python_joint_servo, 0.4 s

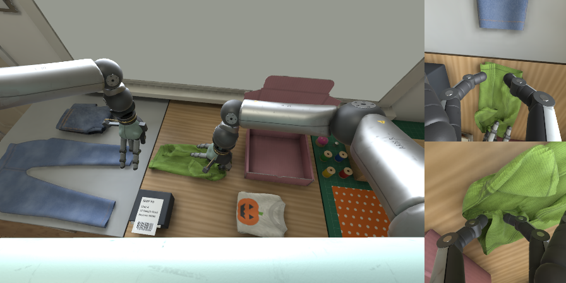R joints 67 19 -96 92 -70 -24 100, 466 -16 40, 7 10 -99, 52 84 12, 23, tips 0 -21 145, 23 103 129, 0 20 147, -23 102 129. L joints 87 43 -109 92 -73 0 -50, 514 278 112, -8 2 -100, 99 -15 -8, 25, tips 0 22 145, 23 -103 129, 0 -21 146, -23 -101 130. Torso joints 795. Base. Head 0 57. Camera 126 1 748, 54 0 -84, 0 -100 0
right.servo_j([1.165, 0.329, -1.668, 1.603, -1.215, -0.420, 1.753])
right.gripper.move(0.023)
right.move_thumb(0.000, -0.021, 0.145)
right.move_index(0.023, 0.103, 0.129)
right.move_middle(0.000, 0.020, 0.147)
right.move_ring(-0.023, 0.102, 0.129)
left.servo_j([1.525, 0.751, -1.910, 1.609, -1.268, -0.001, -0.864])
left.gripper.move(0.025)
left.move_thumb(0.000, 0.022, 0.145)
left.move_index(0.023, -0.103, 0.129)
left.move_middle(0.000, -0.021, 0.146)
left.move_ring(-0.023, -0.101, 0.130)
torso.move(0.795)
base.move(0.000, 0.000, 0.000)
head.move(-0.001, 0.999)

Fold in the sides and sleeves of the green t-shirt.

right.servo_j([1.269, 0.331, -1.704, 1.679, -1.252, -0.347, 1.819])
right.gripper.move(0.026)
right.move_thumb(0.000, -0.023, 0.145)
right.move_index(0.023, 0.103, 0.130)
right.move_middle(0.000, 0.021, 0.147)
left.servo_j([1.524, 0.751, -1.911, 1.608, -1.267, -0.001, -0.865])
left.gripper.move(0.026)
left.move_middle(0.000, -0.020, 0.146)
left.move_ring(-0.023, -0.103, 0.129)
